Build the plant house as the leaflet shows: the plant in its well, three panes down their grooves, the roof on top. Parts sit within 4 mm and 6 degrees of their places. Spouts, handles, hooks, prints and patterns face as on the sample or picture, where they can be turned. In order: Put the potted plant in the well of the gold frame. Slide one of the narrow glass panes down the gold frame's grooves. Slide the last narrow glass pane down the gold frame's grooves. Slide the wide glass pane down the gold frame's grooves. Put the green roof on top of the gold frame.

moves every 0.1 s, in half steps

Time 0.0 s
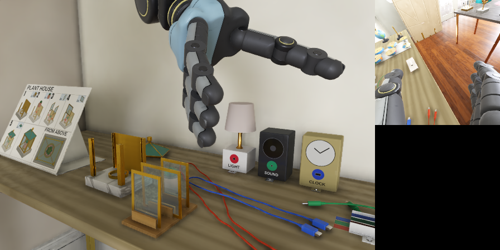C511 R525503329550552430413526458152t500408676i530590678m500590678r470590678e453359382

hold
Ri500503499r500503499
Ri500513494r500513494
Ri500520490r500520490
Ri500528482r500528482
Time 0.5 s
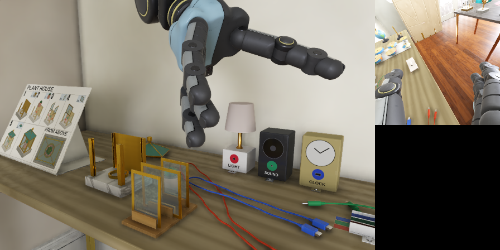C511 R525503329550552430413526457152t500408676i530605672m500590678r470605672e453359382

Ri500522485r500522485
Ri500515489r500515489
Ri500508494r500508494
hold
hold
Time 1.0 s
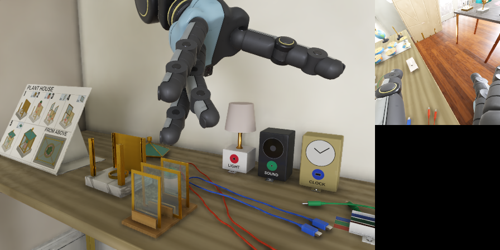C511 R525503329550552430413526457152t500407676i530624657m500590678r470624657e453359382

R498500507500504500500t500504500m500497500
R494498516502508500500t500507500m500493500
R489498529502516501500t500510500m500490500
R483498541504526501500t500511500m500489500
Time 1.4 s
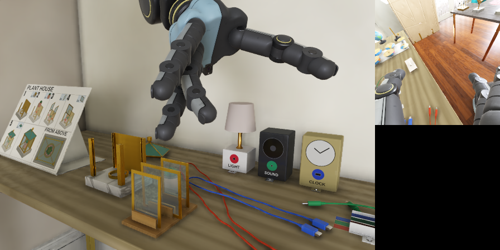C511 R524503333545552428411526463146t500414676i530625657m500583679r470625657e454358380

R480496552505532503500t500510499m500490499
R477496559505534503500t500508499m500490499
R476496561507536502500t500506499m500490499
R474496562507536502500t500506500m500489500
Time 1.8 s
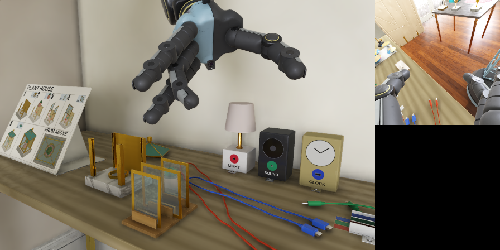C511 R518502345525556421404526487122t500425676i530625657m500570678r470625657e459358377

R476496561507536502500t500507500m500489500
R475498559505538503500t500508500m500488500
R477500559505538503500t500508500m500488500
R477504559507536502500t500509500m500488500
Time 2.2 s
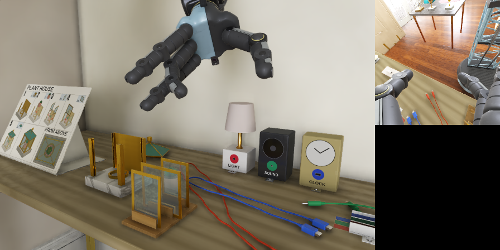C511 R512502358503560420404524515101t500432676i530625657m500556678r470625657e465362375

R479506558507536502500t500509500m500488500
R479508558507538502500t500509500m500489500
R481514556505538503500t500509500m500495500
R482518556505536505500t500509500m500496500
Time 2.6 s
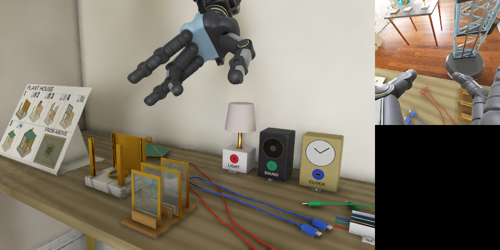C511 R507503371481564425411521541079t500441676i530625657m500544678r470625657e470368374

R480522556507536504500t500509500
R482524556507538502500t500510500
R482528554507538502500t500501500
R484530555507536502500t500507499i500497502m500486498r500497502
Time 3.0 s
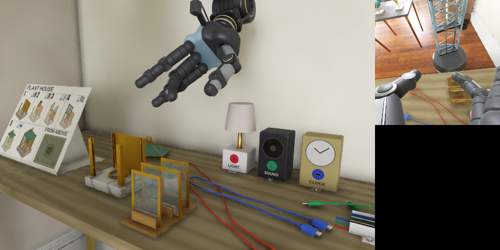C511 R503508384460566436425517564069t500451676i530625657m500542678r470625657e477376373

R486534553507536502500t500501500i500499500m500499500r500499500
R486538553507538502500t500505500i500501499m500502501r500501499
R486542553507538502500
R486544553507538502500t500503500
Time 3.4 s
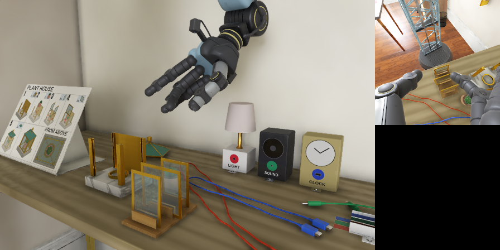C511 R499516396444568452444512582064t500454676i530625656m500541678r470625656e482386372

R486548553507536502500m500501500
R488552552507536502500
R489554550507538502500
R489554550507538502500
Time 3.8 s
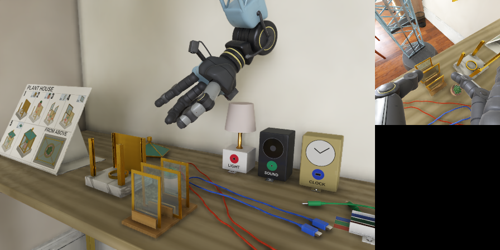C511 R496527408432568471468508594063t500455676i530625656m500542678r470625656e488397369

R488556552508538500500
R488558552508538500500
R489552548507536502500
R489548542507532502500
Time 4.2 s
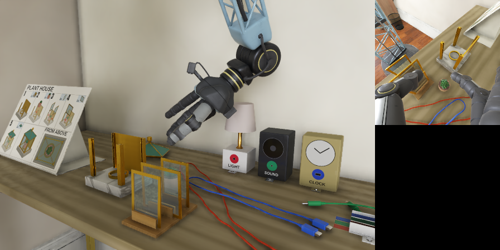C511 R493538420426567493494503600063t500455676i530625656m500542678r470625656e492406366

R490550535506526501500
R492552527504520499500
R495552515502514500500
R499544506
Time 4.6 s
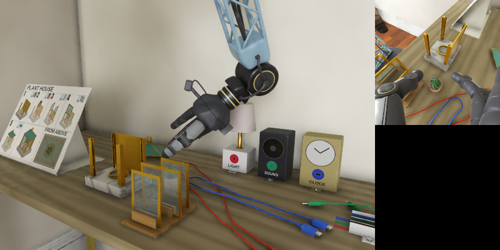C511 R492548426426567506509501600063t500455676i530625656m500542678r470625656e493415365

R498528500
R498512500
hold
hold
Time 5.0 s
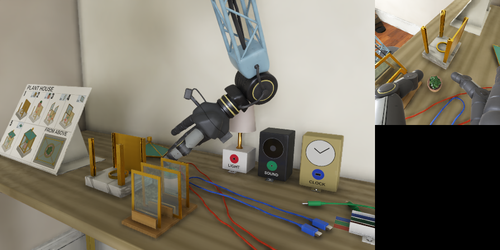C511 R492552426426567507509500600063t500455676i530625656m500542678r470625656e494419365

R502502500
R501514498500502500500
R502528493502502500500t500502500m500498500
R502536493t500505500m500496500
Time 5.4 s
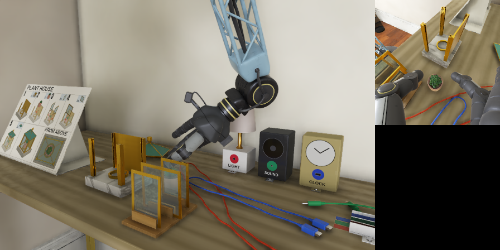C511 R492555426426567508510500599063t500455676i530625656m500542678r470625656e494421364

R503540495t500503500i500497502m500495499r500497502e494536501
R501540498t500501500i500499501m500499500r500499501
R500538498t500501500m500499500
R500534498t500504499i500499501m500495499r500499501
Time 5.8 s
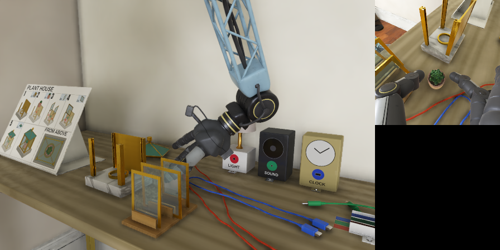C511 R492564425426567508510499599057t500458676i530624657m500538678r470624657e493430364

R500528500t500501500i500501500m500499500r500501500
R500516500t500502500i500499500m500497500r500499500
Ri500501499m500502500r500501499
hold
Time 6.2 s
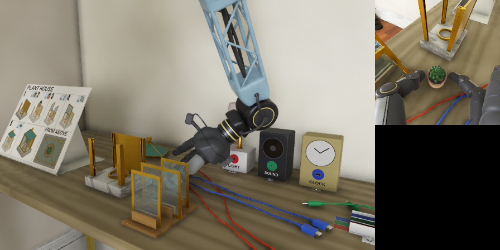C511 R492568425426567508510499599053t500460676i530622660m500536678r470622660e492434364

Rt500501500m500499500
Rt500504500m500496500
Rt500505500
Rm500496500
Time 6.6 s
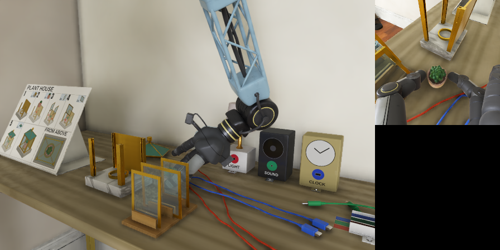C511 R492568425426567508510499599048t500463676i530621660m500534678r470621660e493434364

Rt500505500m500496500
Rt500505500m500496500
Rt500499500m500496500
Rt500502499i500503497r500503497
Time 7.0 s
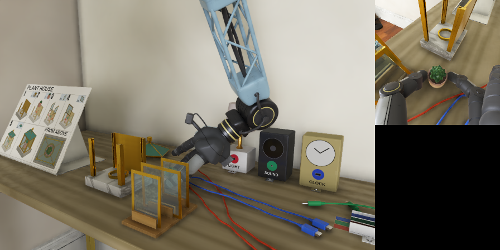C511 R493568425426567508510499599043t500465676i530621660m500531678r470621660e493434364

Rt500503499i500499501m500494499r500499501
Ri500497503m500496499r500497503
Rt500505499i500496503m500495498r500496503
Ri500496503r500496503
Ri500496503m500495499r500496503
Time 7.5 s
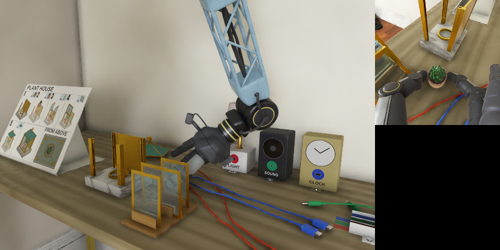C511 R492568425426567508510499599042t500466676i530617664m500530678r470617664e493434364

R500496500i500495504r500495504
R500484500500502500500
R499466502500504500500
R493440504500512500500i500501499r500501499
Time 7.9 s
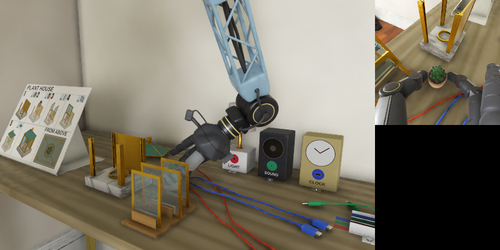C511 R492566425426567509511499599042t500466676i530613667m500531678r470613667e493430364

R485418506500522500500
R481408507500528500500
R477406506500532500500e514376472
R475410506500534500500e507380470
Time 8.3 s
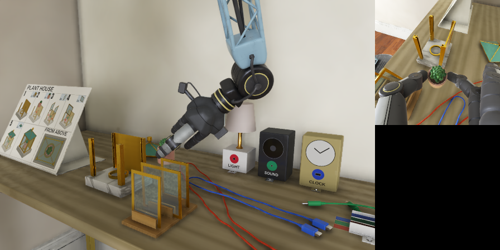C511 R488546427430567524532499595042t500466676i530610669m500531678r470610669e497404359

R473414507500534502500
R473422507500534502500
R473432507500536502500
R471442509500536502500
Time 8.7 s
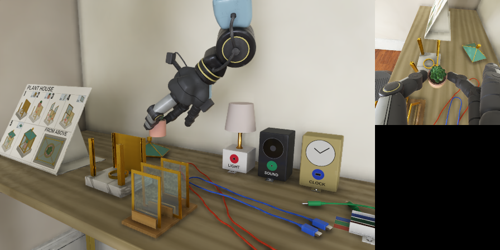C511 R483529429439567542556499583042t500466676i530610669m500531678r470610669e498382350

R469448507500534502500
R467458508500534500500
R466466506500536500500e514464447
R466476506502536501500e526484436
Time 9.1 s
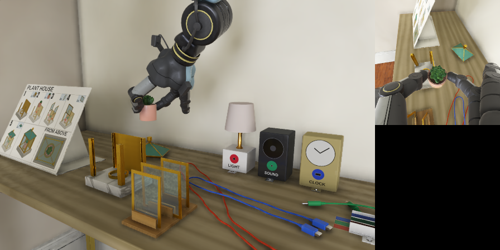C511 R476520431452567557576499565042t500466676i530610669m500531678r470610669e500371340

R466482506502534501500e539508423
R474492504500526500500
R484498502500518500500
R486500501502512501500
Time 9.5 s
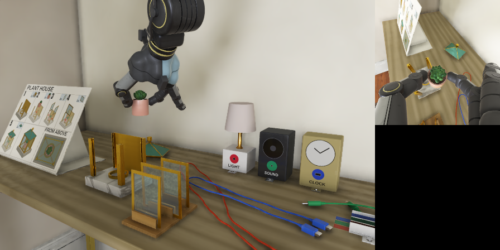C511 R471518431465567565588499548042t500466676i530610669m500531678r470610669e508374325

R484498502502512501500e519522469
R486498503502512501500e505510495
R482504502500512500500e495498514
R478510501498516500500
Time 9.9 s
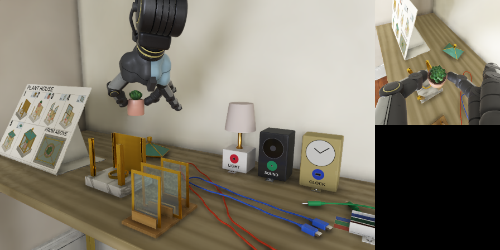C511 R467518432470566568591500540042t500466676i530610669m500531678r470610669e510377322

R476512502500520500500
R475514506500524500500
R470524505500528500500
R466532504500532500500
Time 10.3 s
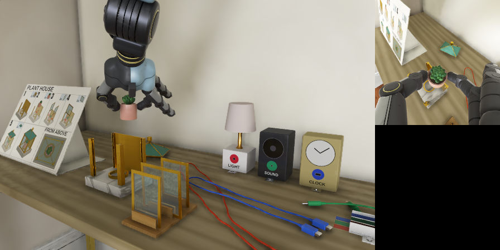C511 R462522433482566573597500524042t500466676i530610669m500531678r470610669e499371341

R464538504500532498500
R464538504500532498500e451524586
R472530503500526498500e465526562
R482522500500516500500e475520543
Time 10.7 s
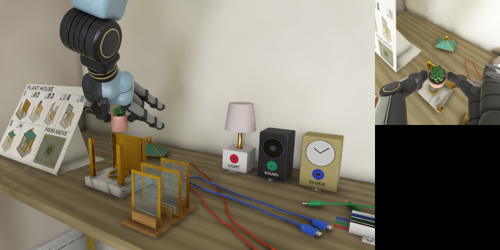C511 R455530433498566575600500502042t500466676i530610669m500531678r470610669e490376359

R490510500500508500500e485510524
R494504501e494502510
Re499500502
hold
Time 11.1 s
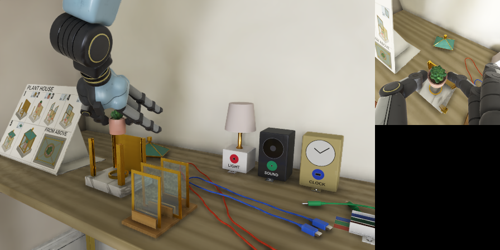C511 R454531434501566575600500499042t500466676i530610669m500531678r470610669e488377362

hold
R499510496
R498524492502500500500
R496542493504500499500m500493498e517552504
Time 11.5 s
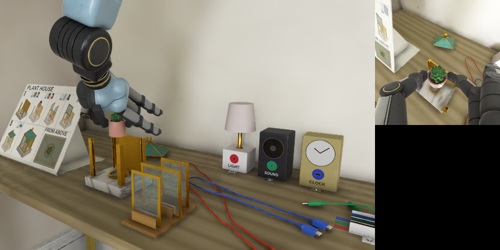C511 R454534433501566575600500499042t500466676i530610669m500531678r470610669e489380362

R497554495
R499560496502500501500
R500562498e514568505
R500562500e510568506
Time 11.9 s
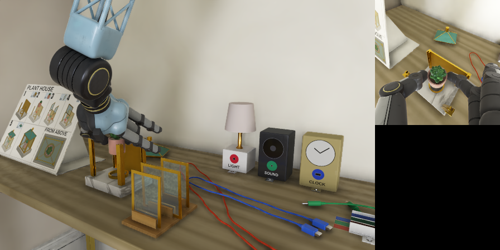C511 R453546432501565576600500499041t500466676i530610669m500531678r470610669e492394364

R501562498e504562509
R500550498e502548508
R500536498e499536506
R500518498e500520502
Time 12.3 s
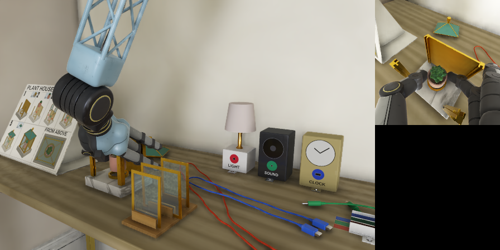C511 R453558432501565576600500499041t500466676i530610669m500531678r470610669e493405365

R500506500
hold
hold
hold
R498500500
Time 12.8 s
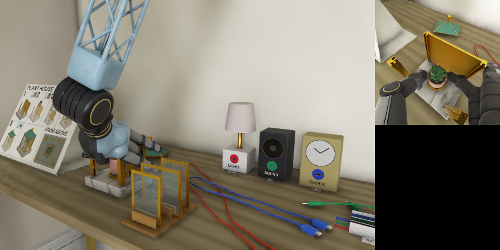C511 R453558432501565576600500499041t500466676i530610669m500531678r470610669e493406365

R498504500501498498500
R500508500
R500510500
R500510500
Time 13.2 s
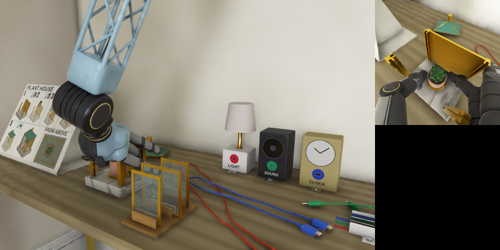C511 R453560432501564577600499500041t500466676i530610669m500531678r470610669e492408366

R500510498
R500510498
R500506500
R500500500
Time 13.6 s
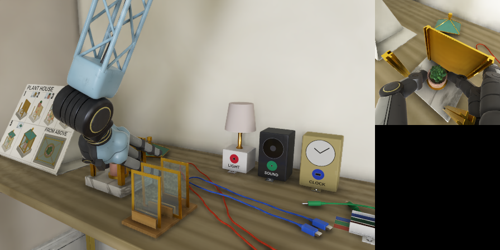C511 R453562432501564577600499500041t500466676i530610669m500531678r470610669e492410366

hold
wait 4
R500498500t500503500m500494499
Rt500501500i500502499m500497500r500502499
R500498500t500500499i500501500m500501500r500501500
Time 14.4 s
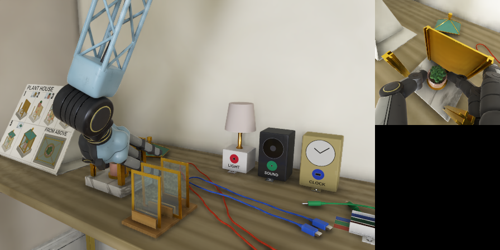C511 R453561432501564577600499500042t500466676i530610669m500531678r470610669e492409366

Rt500500499
Rt500499500
Rm500501499
Rt500497500m500502499
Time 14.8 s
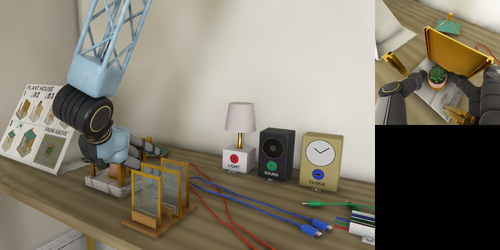C511 R453561432501564577600499500044t500465676i530610669m500532678r470610669e492409366

Rt500497500m500503500
R500496500i500502498r500502498
R500484500i500508494r500508494
R500466500i500511492r500511492
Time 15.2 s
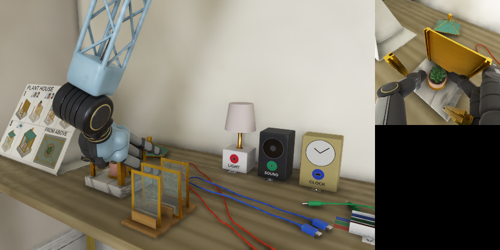C511 R453560432501564577600499500049t500462676i530609669m500535678r470609669e492408366

R500444500i500510493m500501500r500510493e500444492
R500426500t500501500i500511491m500499500r500511491e501428485
R502424500t500505500m500495500
R502432500500498500500t500508500m500492500
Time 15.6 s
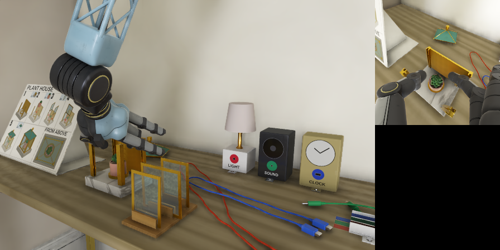C511 R453546432501564577600499500048t500463676i530622660m500534678r470622660e491394364

R507452496498494499500t500511500m500489500
R515470492495490497500t500511500m500489500e505458478
R523478486495482495500t500511500m500490500e513462468
R532478480492476494500t500502500i500501499m500497499r500501499
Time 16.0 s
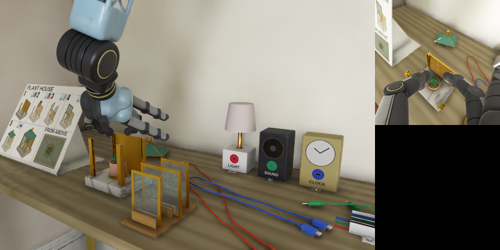C511 R456538430497566575600497508024t500475676i530623658m500522678r470623658e491383360

R540476476492472492500t500500501m500500501
R541476474489470490500t500501500m500498500
R542480471487470489500t500501500i500502498m500499500r500502498e517458449
R544484471487470489500t500505499i500499500m500494498r500499500e522466445
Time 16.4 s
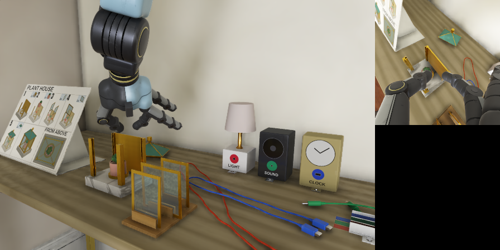C511 R463533425488572569596491526022t500476676i530622659m500520678r470622659e494372351

R544490471487468489500t500503500i500502498m500498500r500502498e522476447
R544494471487468489500t500502500m500498500e526484444
R542500469487470487500t500503499i500502499m500496499r500502499e533496439
R542502469487472487500t500500501i500505496m500501500r500505496e539508431
